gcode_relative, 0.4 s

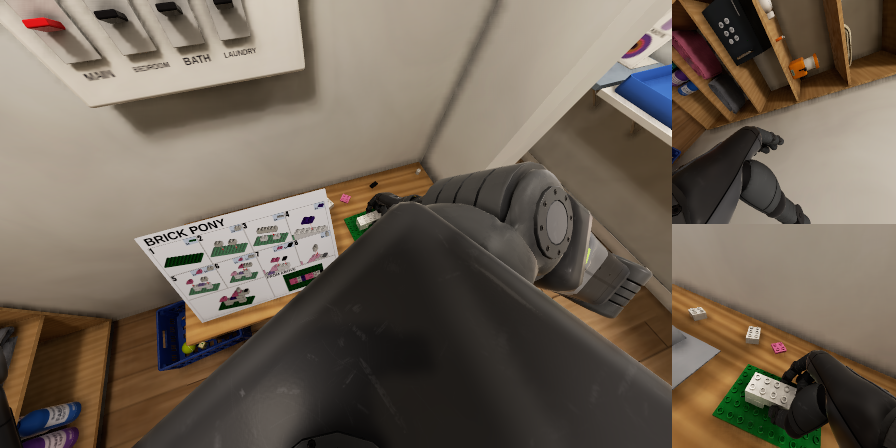R 220 -395 776, 15 35 -92, 93 -36 2, 15, tips 18 26 124, 19 66 125, 7 45 63, -10 43 56, -22 42 51. L 533 358 1128, 97 -21 14, -25 -88 40, 96, tips 15 12 123, 21 -106 124, 4 -106 125, -13 -107 122, -28 -104 102. Base. Head -44 62. Camera 35 -43 1437, 34 -33 -88, -69 -72 0

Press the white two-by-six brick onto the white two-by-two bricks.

T1 G91 G1 X3.4 Y-0.8 Z7.4 A0.0 B0.0 C0.0 S18.1
T1 M100 (thumb) -0.4 -24.9 7.2
T1 M100 (index) -0.4 24.6 8.7
T2 G91 G1 X0.4 Y-1.0 Z0.1
